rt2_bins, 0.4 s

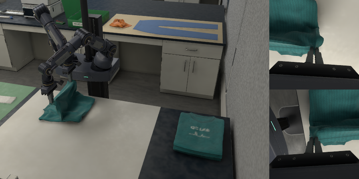R 324 10 159, 0 0 -100, 100 0 0, 4. L 593 11 157, 0 -1 -100, 100 0 0, 5. Base. Camera 1819 888 1128, -82 -22 -53, -26 96 0

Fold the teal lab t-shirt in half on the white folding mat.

0 128 165 160 128 128 128 255 129 164 160 128 128 128 255 128 128 128
